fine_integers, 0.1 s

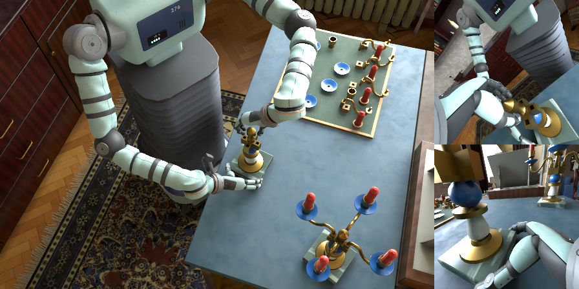R 504 -13 14, -35 68 -64, 89 45 -1, 81, tips 21 -24 96, 19 97 99, 7 97 102. L 483 26 215, 0 -1 -100, 74 67 0, 33, tips 13 -16 105, 20 -62 105, 5 -62 105. Base. Camera 986 -367 1258, -44 24 -87, 57 82 -6
50367,-1335,1359,-12261,-19803,-5629,8060,2094,-2375,9605,1940,9735,9908,666,9708,10216,48334,2624,21468,12695,28688,-80,3346,1340,-1621,10467,2044,-6217,10521,535,-6236,10518,0,0,0

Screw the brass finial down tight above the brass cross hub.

50299,-1395,1068,-12203,-19873,-5708,8060,981,-1461,9970,1783,7282,10502,687,8027,10497,48361,2623,21429,7008,30670,-60,3376,1266,-1629,10467,2041,-6226,10519,532,-6246,10515,-2,7,4
